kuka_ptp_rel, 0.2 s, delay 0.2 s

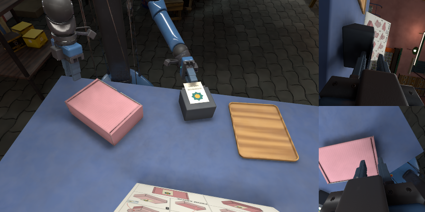R joints -14 24 89 -9 -108 59, 577 -127 177, 11 -13 -98, -75 -67 0, 30. L joints 22 3 58 138 -36 -54, 598 329 78, 100 -3 0, 0 0 100, 30. Torso joints 741. Base. Camera 1145 70 638, -62 13 -77, 19 98 2

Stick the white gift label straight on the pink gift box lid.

L: GRIP(0.0)
